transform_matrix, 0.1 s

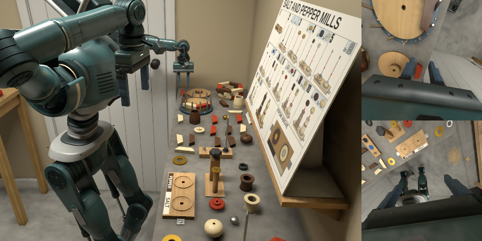R 300 -184 366, 0 0 -100, 0 -100 0, 110. L 180 625 99, 0 0 -100, -96 -28 0, 36. Base. Camera 646 -853 662, -28 85 -45, 95 31 0
right matrix: 1.000 0.000 0.000 0.300 0.000 -1.000 0.001 -0.184 0.000 -0.001 -1.000 0.366; gripper: 0.110
left matrix: 0.277 -0.961 -0.001 0.180 -0.961 -0.277 0.004 0.625 -0.004 0.000 -1.000 0.099; gripper: 0.036
base: 0.000 0.000 0.000

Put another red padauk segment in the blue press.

right matrix: 1.000 0.000 0.000 0.300 0.000 -1.000 0.000 -0.184 0.000 0.000 -1.000 0.366
left matrix: 0.284 -0.959 0.003 0.157 -0.959 -0.284 0.011 0.683 -0.010 -0.006 -1.000 0.096
